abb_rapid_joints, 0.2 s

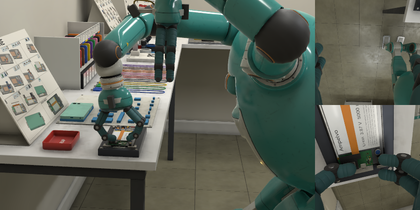R joints 132 12 -93 64 -63 79 79, 448 166 794, -18 1 -98, -98 8 18, 29, tips 0 -24 129, 12 22 131, -12 22 130. L joints 133 117 -63 122 -55 115 -47, 321 382 1038, 0 0 -100, 0 -100 0, 126, tips 0 75 145, 12 -74 147, -12 -74 147. Torso joints 338. Base. Camera 249 1468 1251, 8 -96 -26, -100 -9 2
T_ROB_R: MoveAbsJ [132.1,12.3,-93.5,64.1,-62.9,78.7,79.4], vmax, fine, tool0;
T_ROB_R: g_MoveTo 29.4;
T_ROB_R: Set_thumb [0.0,-24.2,129.4];
T_ROB_R: Set_index [11.5,22.4,130.6];
T_ROB_R: Set_middle [-11.5,22.3,130.2];
T_ROB_L: MoveAbsJ [132.8,117.4,-63.4,121.8,-55.2,114.8,-47.1], vmax, fine, tool0;
T_ROB_L: g_MoveTo 126.1;
T_ROB_L: Set_thumb [0.0,75.1,145.4];
T_ROB_L: Set_index [11.5,-74.0,146.6];
T_ROB_L: Set_middle [-11.5,-74.0,146.6];
Set_torso [337.7];
Set_base [0.0,0.0,0.0];

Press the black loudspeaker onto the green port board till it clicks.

T_ROB_R: MoveAbsJ [131.3,11.7,-94.0,63.7,-63.4,78.1,79.2], vmax, fine, tool0;
T_ROB_R: g_MoveTo 29.5;
T_ROB_R: Set_thumb [0.0,-24.1,129.5];
T_ROB_R: Set_index [11.5,23.1,130.4];
T_ROB_R: Set_middle [-11.5,22.5,130.2];
T_ROB_L: MoveAbsJ [132.7,117.4,-63.5,121.7,-55.3,114.8,-47.2], vmax, fine, tool0;
Set_base [-0.2,0.0,0.0];
